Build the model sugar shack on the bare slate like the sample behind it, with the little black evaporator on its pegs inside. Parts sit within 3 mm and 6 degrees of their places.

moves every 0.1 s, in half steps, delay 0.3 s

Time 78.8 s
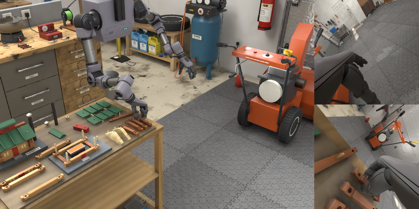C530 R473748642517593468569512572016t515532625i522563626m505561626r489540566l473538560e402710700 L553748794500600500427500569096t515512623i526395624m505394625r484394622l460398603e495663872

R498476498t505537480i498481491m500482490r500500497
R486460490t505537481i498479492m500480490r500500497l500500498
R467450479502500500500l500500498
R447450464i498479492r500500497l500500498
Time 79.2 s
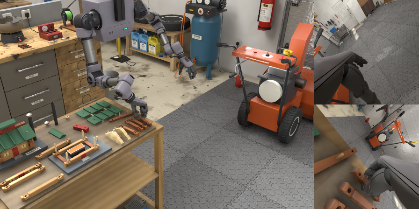C530 R473747642517593468569512572012t515535624i522562625m505561625r489540563l473538557e402710700 L553748794500600500427500569096t515512623i526395624m505394625r484394622l460398603e495663872

R430456448504500498500r500501497l500500498
R422464440
R420468434504500496500r500501497l500501498
R422472430
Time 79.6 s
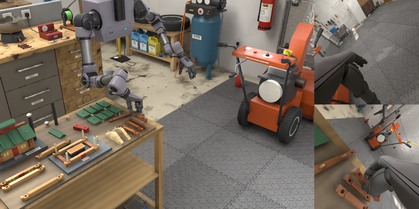C530 R465737636517593468569512572012t514535624i522562626m505561625r489540560l473538555e395709693 L553748794500600500427500569096t515512623i526395624m505394625r484394622l460398603e495663872

R424476428504500496500
R426476426r500501499l500501498
R428478424502498498500
R427480420502498498500
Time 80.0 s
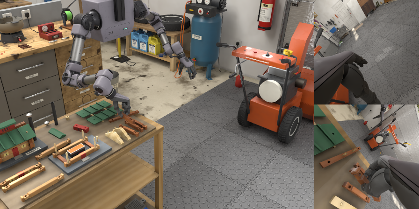C530 R450731625519594470569509572012t514535624i522562626m505561625r488541557l473539553e371699675 L552748794500600500427500569096t515512623i526395624m505394625r484394622l460398603e495663872

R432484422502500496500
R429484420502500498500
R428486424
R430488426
